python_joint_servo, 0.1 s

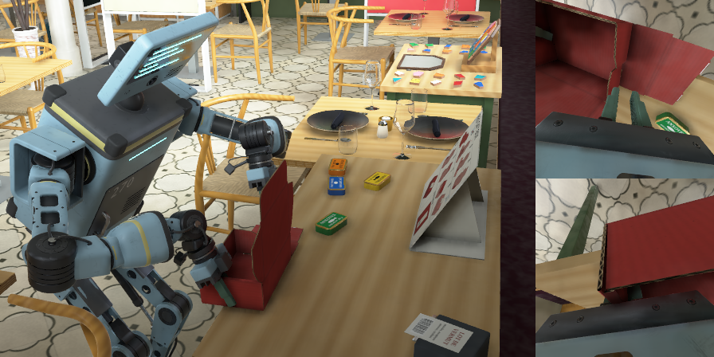R joints 108 53 -88 121 53 -73 63, 531 -213 802, 46 7 -89, -15 99 0, 9. L joints 97 29 -59 118 63 -97 86, 499 66 890, 31 -26 -91, -12 94 -31, 21. Torso joints 333. Base. Camera 1196 -1307 1692, -41 81 -42, 90 44 -4
right.servo_j([1.884, 0.927, -1.536, 2.107, 0.932, -1.272, 1.107])
right.gripper.move(0.009)
left.servo_j([1.697, 0.507, -1.024, 2.055, 1.103, -1.685, 1.493])
left.gripper.move(0.021)
torso.move(0.333)
base.move(0.000, 0.000, 0.000)

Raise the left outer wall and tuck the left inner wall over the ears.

right.servo_j([1.882, 0.927, -1.538, 2.107, 0.928, -1.270, 1.108])
right.gripper.move(0.000)
left.servo_j([1.541, 0.731, -0.871, 2.201, 1.251, -1.542, 1.411])
left.gripper.move(0.000)
